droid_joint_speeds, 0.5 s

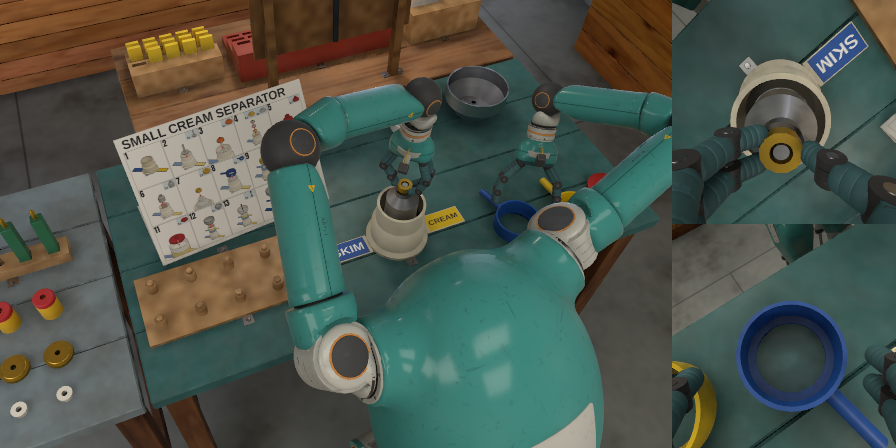R joints 90 115 -82 115 127 -85 -36, 290 -400 67, -39 32 -86, 64 77 0, 119, tips 0 -69 146, 12 67 147, -12 67 147. L joints 148 24 -95 86 -55 78 124, 396 -121 176, 0 4 -100, 78 62 2, 22, tips 0 19 145, 12 -20 147, -12 -19 146. Torso joints 393. Base. Camera -264 448 1174, 51 -31 -80, -50 -87 2

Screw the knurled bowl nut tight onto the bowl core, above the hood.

[0.00, 0.00, 0.00, 0.00, 0.00, 0.00, 0.00, 0.06, 0.000, 0.000, 0.000, 0.000, 0.000, 0.000, 0.000, 0.000, 0.000, -0.18, 0.04, 0.25, 0.08, -0.25, 0.12, -1.80, 0.94, 0.000, 0.000, 0.000, 0.000, 0.000, 0.000, 0.000, 0.000, 0.000, 0.000, 0.000, 0.000, 0.000]
